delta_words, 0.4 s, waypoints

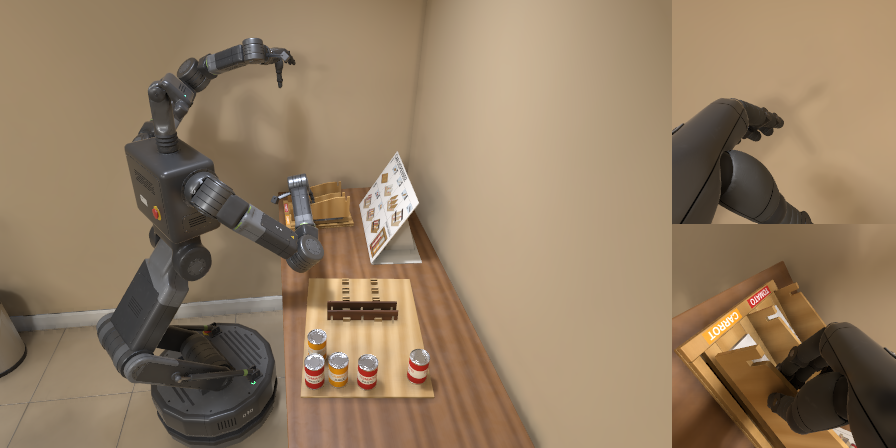R -114 968 1539, 33 93 16, -36 -3 93, 0, tips 16 39 124, 23 55 125, 5 53 126, -12 50 121, -27 49 109. L -183 477 1719, 19 87 46, -33 50 -80, 96, tips 15 12 123, 21 -106 124, 4 -106 125, -13 -107 122, -28 -104 102. Base. Camera 1843, 1 56 83, 100 -1 0

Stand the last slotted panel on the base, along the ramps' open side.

R down 6 away 2 tipaway 0 open 1t498530485i497482492m500491495r501495498l501500500 L up 1 near 1 tipaway 0 B500500500
